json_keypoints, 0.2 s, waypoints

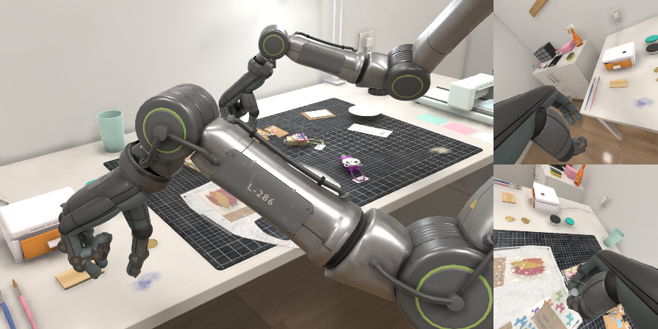R 665 -391 114, -17 6 -98, 99 2 -17, 9, tips 18 41 148, 29 67 149, 8 68 149, -12 51 67, -26 50 60. L 728 266 197, 0 0 -100, -100 0 0, 33, tips 18 -30 148, 28 -81 149, 7 -81 149, -12 -48 79, -25 -47 71. Camera 456 776 611, 15 -88 -44, -99 -16 -2
{"right": {"points": [685.1, -398.4, 231.9, 650.5, -391.7, 116.3, 678.7, -391.0, 111.5], "thumb": [17.9, 41.1, 147.7], "index": [28.7, 67.2, 149.3], "middle": [7.7, 67.8, 149.2], "ring": [-11.9, 50.7, 66.7], "little": [-26.1, 49.7, 60.4]}, "left": {"points": [728.6, 265.7, 316.5, 702.0, 266.0, 196.6, 754.7, 266.0, 196.5], "thumb": [17.8, -30.4, 147.7], "index": [28.1, -80.7, 148.8], "middle": [7.5, -81.0, 148.5], "ring": [-11.7, -48.1, 78.8], "little": [-25.4, -46.5, 71.2]}}

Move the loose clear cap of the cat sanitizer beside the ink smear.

{"right": {"points": [707.1, -331.6, 232.9, 677.6, -327.5, 116.2, 697.0, -323.9, 113.1], "thumb": [18.6, 50.9, 145.0], "index": [27.3, 61.5, 147.4], "middle": [7.4, 63.6, 147.2], "ring": [-12.0, 51.0, 66.4], "little": [-25.5, 49.4, 60.6]}, "left": {"points": [728.5, 265.9, 316.5, 702.1, 266.0, 196.5, 754.6, 266.0, 196.4], "thumb": [17.4, -31.1, 147.8], "index": [28.4, -80.7, 148.9], "middle": [7.5, -81.2, 148.7], "ring": [-11.8, -47.4, 79.1], "little": [-25.4, -47.0, 70.6]}}
